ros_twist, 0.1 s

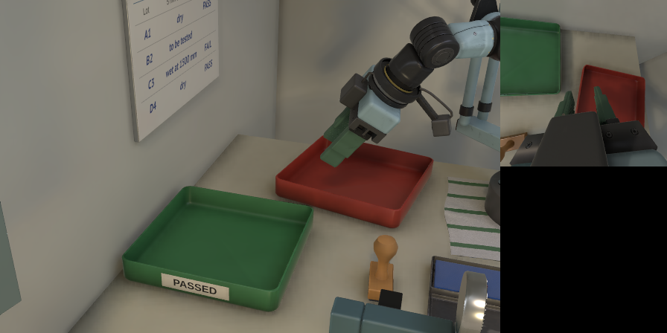R 291 -152 1017, 27 -51 -81, -60 -75 28, 40. Camera 760 482 1374, -41 -79 -45, -89 46 1

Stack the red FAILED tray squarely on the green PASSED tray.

twist: {linear: {x: 0.008, y: -0.023, z: -0.082}, angular: {x: 0.38, y: -0.63, z: -0.83}}
gripper: {position: 0.040}
